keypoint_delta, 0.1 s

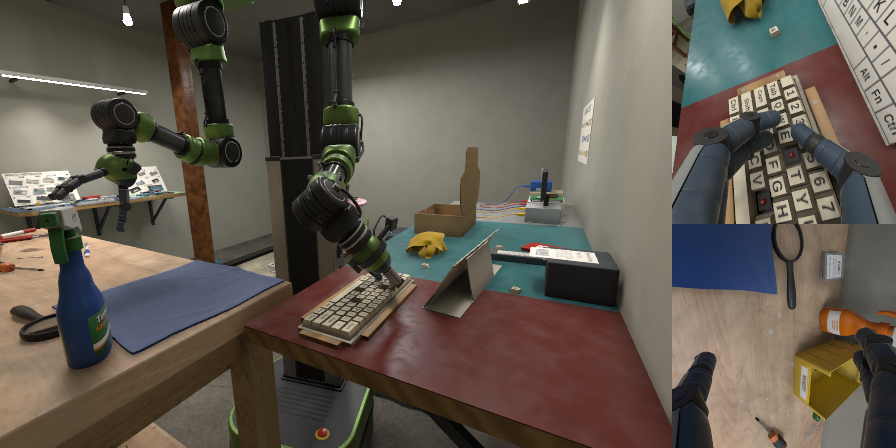R -561 101 729, -27 77 -58, -33 -64 -69, 126, tips 0 -75 146, 12 74 147, -12 74 147. L 98 255 650, 39 67 63, 60 34 -73, 12, tips 0 15 145, 12 -11 146, -12 -17 147. Base. Camera 296, -1 21 98, 100 4 0

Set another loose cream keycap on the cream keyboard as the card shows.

R500500500i500500500m500500500 L500500500504503496497499504t500505500i500495500m500498499 B500500500
